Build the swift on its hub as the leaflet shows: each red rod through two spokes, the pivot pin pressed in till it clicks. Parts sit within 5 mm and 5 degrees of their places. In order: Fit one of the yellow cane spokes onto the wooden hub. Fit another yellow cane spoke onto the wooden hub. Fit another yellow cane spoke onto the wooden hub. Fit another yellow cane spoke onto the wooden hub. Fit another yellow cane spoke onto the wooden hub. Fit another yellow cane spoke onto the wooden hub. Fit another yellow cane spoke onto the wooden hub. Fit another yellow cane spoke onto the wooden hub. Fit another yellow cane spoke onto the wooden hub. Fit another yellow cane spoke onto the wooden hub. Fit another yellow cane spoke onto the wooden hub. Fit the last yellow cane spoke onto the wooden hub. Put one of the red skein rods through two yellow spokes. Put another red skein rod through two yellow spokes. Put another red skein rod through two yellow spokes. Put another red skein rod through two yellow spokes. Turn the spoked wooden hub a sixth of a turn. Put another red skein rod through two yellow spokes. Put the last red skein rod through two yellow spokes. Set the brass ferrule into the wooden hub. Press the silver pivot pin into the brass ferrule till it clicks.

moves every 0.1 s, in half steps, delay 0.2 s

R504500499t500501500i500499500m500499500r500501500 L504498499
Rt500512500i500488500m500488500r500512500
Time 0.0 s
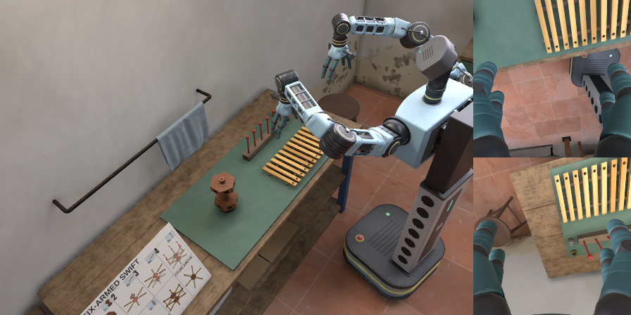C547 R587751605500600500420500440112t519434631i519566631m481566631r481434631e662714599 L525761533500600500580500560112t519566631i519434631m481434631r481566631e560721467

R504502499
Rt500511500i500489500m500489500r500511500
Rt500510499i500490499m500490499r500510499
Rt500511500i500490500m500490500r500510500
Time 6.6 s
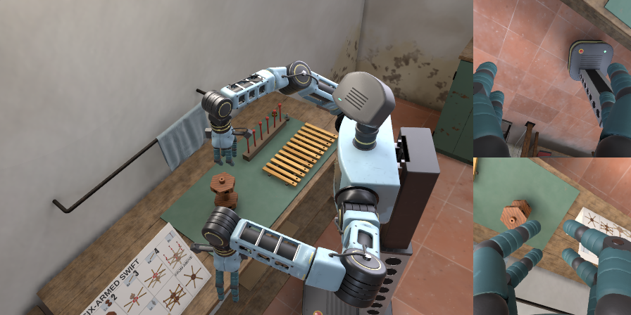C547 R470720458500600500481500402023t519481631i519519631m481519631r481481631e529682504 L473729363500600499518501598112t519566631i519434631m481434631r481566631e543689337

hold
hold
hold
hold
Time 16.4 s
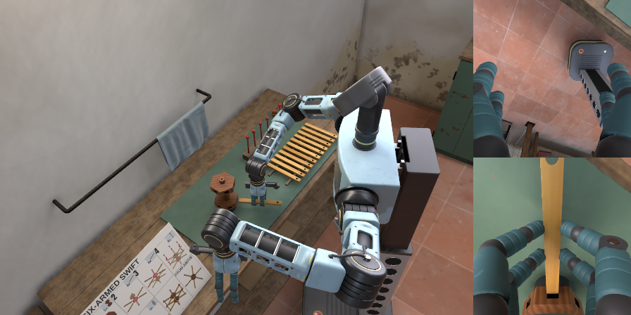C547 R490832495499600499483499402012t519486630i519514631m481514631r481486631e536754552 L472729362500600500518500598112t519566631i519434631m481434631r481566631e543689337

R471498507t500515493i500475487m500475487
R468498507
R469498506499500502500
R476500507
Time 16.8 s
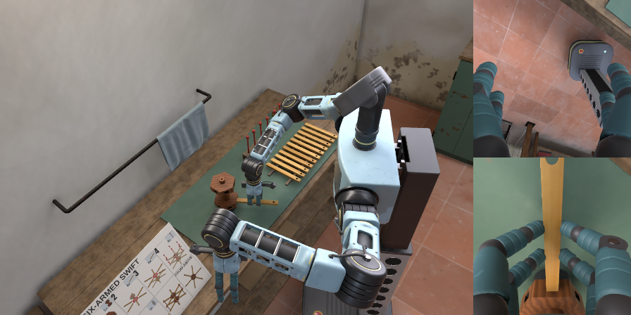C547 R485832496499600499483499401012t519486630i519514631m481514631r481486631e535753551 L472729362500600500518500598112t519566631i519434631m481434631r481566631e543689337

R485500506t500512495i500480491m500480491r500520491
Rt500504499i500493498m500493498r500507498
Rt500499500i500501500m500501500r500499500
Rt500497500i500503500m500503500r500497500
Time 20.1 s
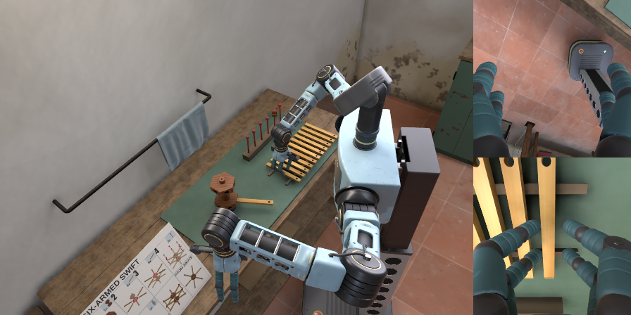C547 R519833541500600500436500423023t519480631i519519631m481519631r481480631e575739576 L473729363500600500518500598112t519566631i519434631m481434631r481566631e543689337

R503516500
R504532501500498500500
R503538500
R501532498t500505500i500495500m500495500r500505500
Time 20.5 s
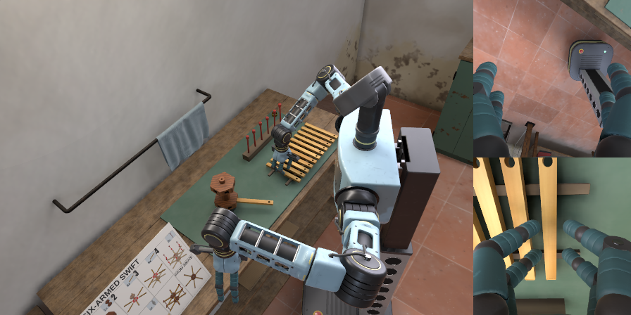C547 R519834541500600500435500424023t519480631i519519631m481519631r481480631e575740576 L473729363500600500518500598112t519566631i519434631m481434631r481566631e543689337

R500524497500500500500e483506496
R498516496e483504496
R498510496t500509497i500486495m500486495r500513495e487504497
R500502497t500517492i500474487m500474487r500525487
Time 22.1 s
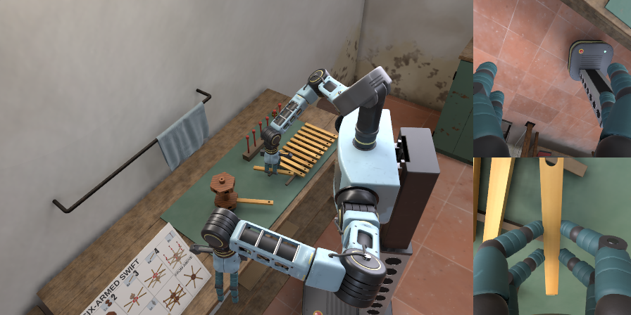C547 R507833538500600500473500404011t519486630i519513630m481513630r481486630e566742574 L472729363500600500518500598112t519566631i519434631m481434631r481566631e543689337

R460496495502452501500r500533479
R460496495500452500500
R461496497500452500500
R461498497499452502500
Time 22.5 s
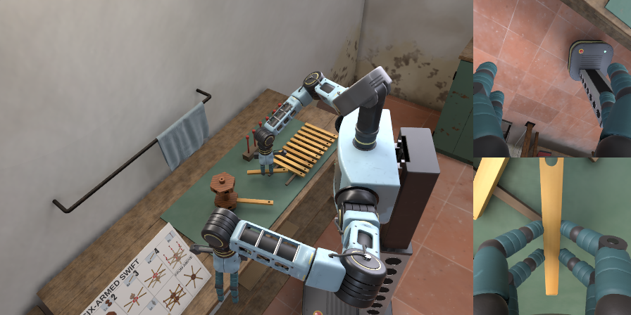C547 R500832538501600500500500400011t519486630i519513630m481513630r481486630e561744572 L473729363500600500518500598112t519566631i519434631m481434631r481566631e543689337

R461498497500452503500e467500486
R461496497500452503500
R460496495500452500500
R460496495500452500500
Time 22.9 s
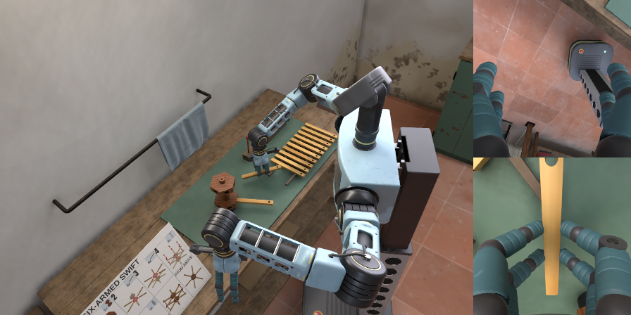C547 R493832537500600500528500404011t519486630i519513630m481513630r481486630e555744570 L473729363500600500518500598112t519566631i519434631m481434631r481566631e543689337

R459498493500452500500
R459498487502452501500
R458498481500452503500
R458498476500454503500
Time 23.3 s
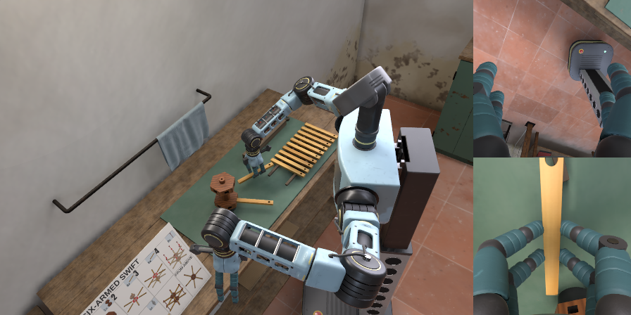C547 R487832536501600500553500415011t519486630i519513630m481513630r481486630e550745567 L472729363500600500518500598112t519566631i519434631m481434631r481566631e543689337

R465500474500462500500
R473500473500470500500
R484500482500482500500
hold
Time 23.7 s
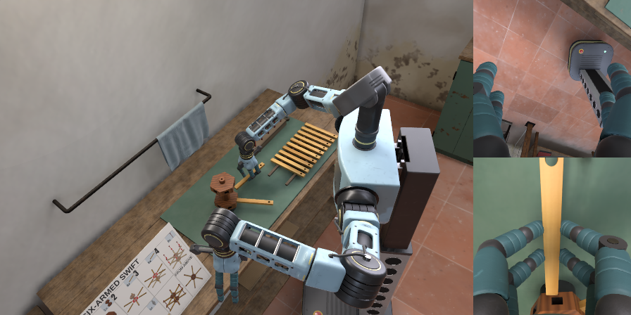C547 R480832532500600500572500431011t519486630i519513630m481513630r481486630e544746563 L472729363500600500518500598112t519566631i519434631m481434631r481566631e543689337

hold
hold
hold
hold
R498500496498500499500
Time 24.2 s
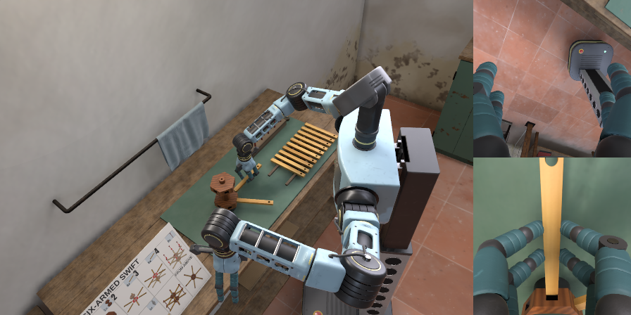C547 R478832531500600500576500435011t519486630i519513630m481513630r481486630e542747561 L473729363500600500518500598112t519566631i519434631m481434631r481566631e543689337

R494498492497498500500
R490498487
R487498484
R485498480498500499500
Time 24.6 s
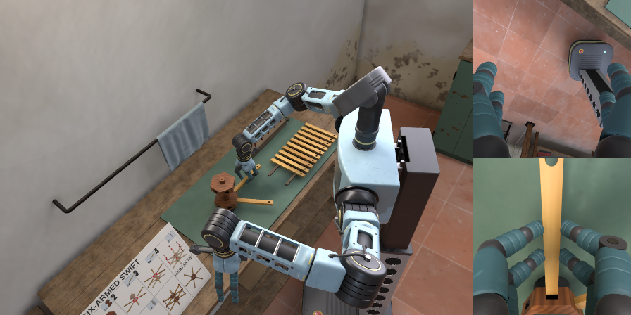C547 R477832530501600499577499436011t519486630i519513630m481513630r481486630e541747560 L472729363500600500518500598112t519566631i519434631m481434631r481566631e543689337

R481498476
R479498472500500500500
R480500473
R492498475502508501500
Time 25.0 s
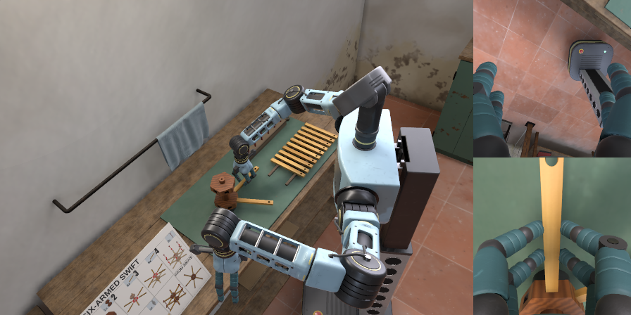C547 R474832526501600499577498436011t519486630i519513630m481513630r481486630e538748558 L473729363500600500518500598112t519566631i519434631m481434631r481566631e543689337

R506498477500518500500e492498494
R520498475499530502500e499496502
R527498473499538502500
R529498467500542500500
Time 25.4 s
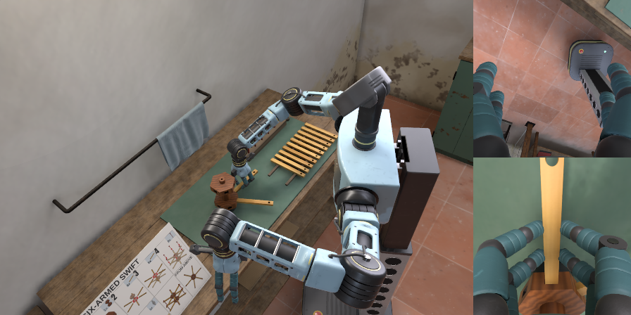C547 R473832522501600499573499431011t519486630i519514630m481513630r481486630e536748555 L472729363500600500518500598112t519566631i519434631m481434631r481566631e543689337

R528498463498544499500
R526498462498544499500
R525500461498544499500
R521500458500544500500
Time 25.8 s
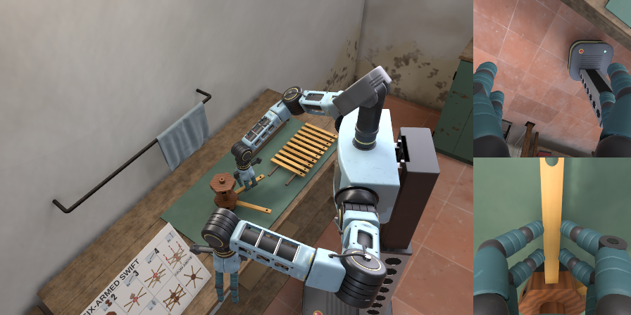C547 R477832517500600499554499416011t519486630i519514630m481513630r481486630e537748556 L473729363500600500518500598112t519566631i519434631m481434631r481566631e543689337

R519500458500544500500
R516498459500544500500
R513498456500544500500
R510498456500546500500
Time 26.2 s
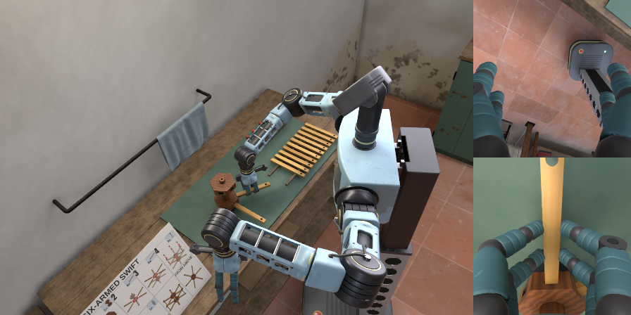C547 R480832510500600498531498405011t519486630i519514630m481513630r481486630e537750555 L472729363500600500518500598112t519566631i519434631m481434631r481566631e543689337

R508500455497546500500
R504500457499544502500
R502498457499544502500
R499498460500538500500
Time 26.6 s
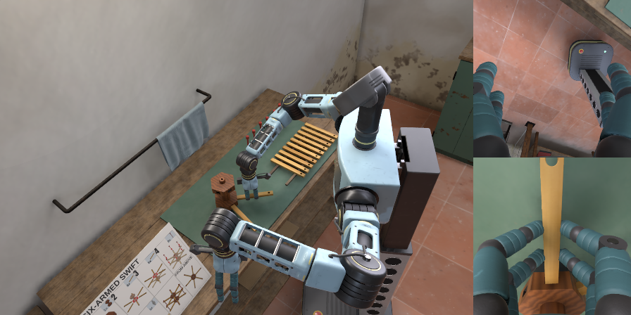C547 R482832503500600498505498400011t519486630i519514630m481513630r481486630e536752553 L472729363500600500518500598112t519566631i519434631m481434631r481566631e543689337

R498498467500532500500e484504479
R498498483500518500500t500521490i500466478m500467478
R500500497500506500500t500516493i500473485m500474485r500526486
R500500503500498500500t500506498i500490496m500490496r500510496
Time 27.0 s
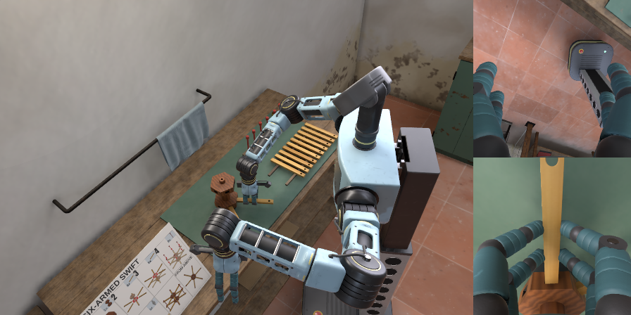C547 R481832497499600498483498401011t519486630i519514630m481513630r481486630e533753549 L472729363500600500518500598112t519566631i519434631m481434631r481566631e543689337

R502500504t500499500i500501500m500501500r500499500
R503498503t500497500i500503500m500503500r500497500
Rt500496500i500504500m500504500r500496500
hold
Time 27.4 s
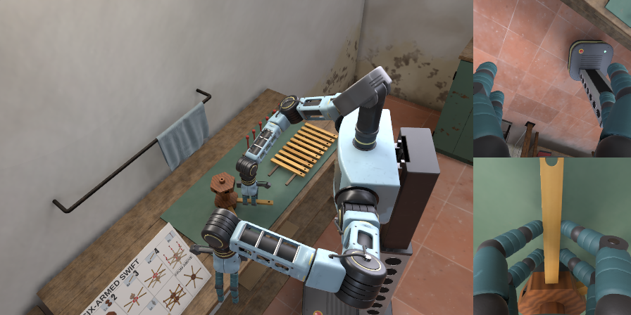C547 R481832497500600499483498401015t519484630i519515631m481515631r481484630e533753549 L473729362500600500518500598112t519566631i519434631m481434631r481566631e543689337

Rt500499500i500503500m500503500
Rt500499500i500503500m500503500
Rt500498500m500503500r500499500
Rr500498500
R502500501t500498501r500498501
hold
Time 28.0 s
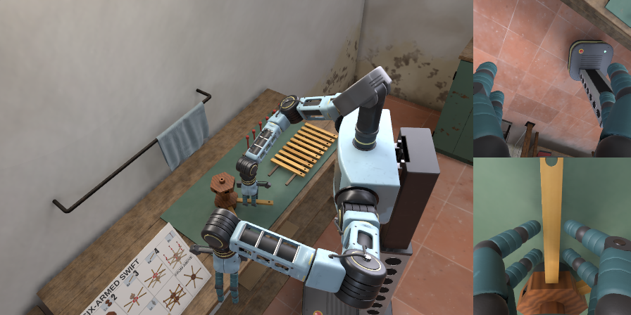C547 R481832497499600499483498401025t519480630i519520631m481520631r481480630e533753549 L472729362500600500518500598112t519566631i519434631m481434631r481566631e543689337

hold
R502482501t500502499i500496499m500496499r500504499
R506464505t500511497i500484495m500484495r500517495
R521452522500506500500t500506498i500493498m500493498r500509497
R540452546500514500500t500513496i500482493m500482493r500519493
R561468571500522500500t500495502i500508503m500508503r500492503
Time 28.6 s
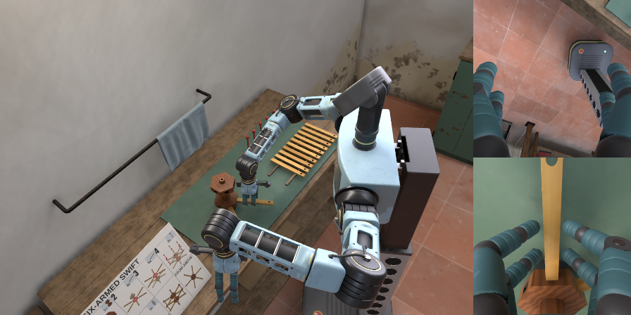C547 R481830497500600499483499401019t519482630i519516630m481517630r481483630e533752550 L472729362500600500518500598112t519566631i519434631m481434631r481566631e543689337

R577486589500526500500
R588502601501530498500t500491503
R590510605500532497500
R591514606500532497500
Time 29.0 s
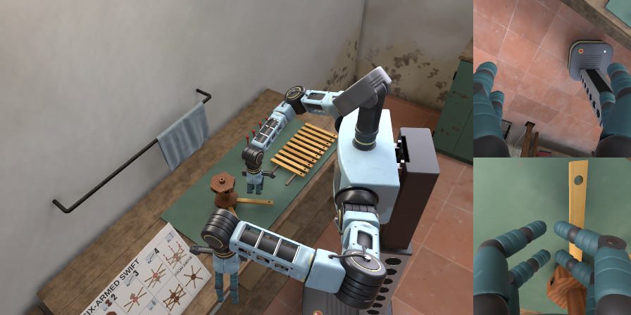C547 R489824506499600499473498404013t519484630i519513629m481513629r481487630e542749560 L472729362500600500518500598112t519566631i519434631m481434631r481566631e543689337

R590516605501534498500
R590518605501532498500r500499500
R591520603501532498500
R590526602501532498500
